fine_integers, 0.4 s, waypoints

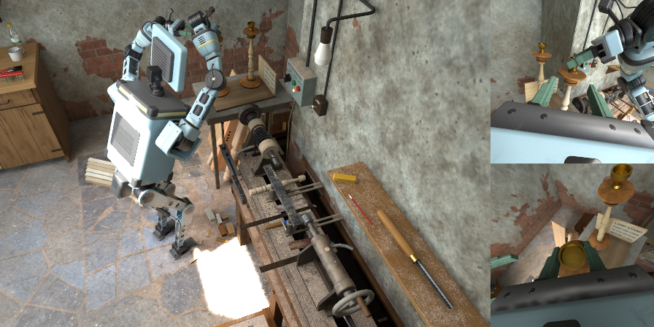R 533 44 1437, 70 28 -66, 37 -93 0, 43. L 466 157 1425, 49 -87 -3, -87 -49 -2, 60. Base. Camera -635 -1521 2450, 46 52 -72, 75 -67 -1
53255,4411,143692,-26763,-5218,-12194,4312,46612,15694,142493,15949,-9510,15683,6018,0,0,0

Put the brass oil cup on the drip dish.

53289,4461,143269,-26788,-5206,-12074,3315,46649,15711,142491,15949,-9510,15683,6018,3,21,2
